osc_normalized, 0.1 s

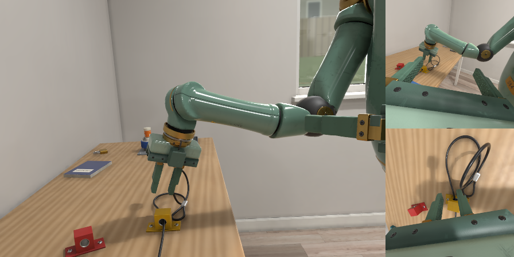R 555 -216 925, 31 -15 -94, -95 -15 -29, 30. L 313 75 1106, 27 -96 -8, -96 -26 -12, 110. Camera 560 398 1183, -13 -97 -20, -99 14 -6

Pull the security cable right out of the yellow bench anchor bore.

[0.001, 0.001, -0.007, 0.000, 0.000, 0.000, 0.46, 0.000, 0.000, 0.000, 0.000, 0.000, 0.000, -1.00]
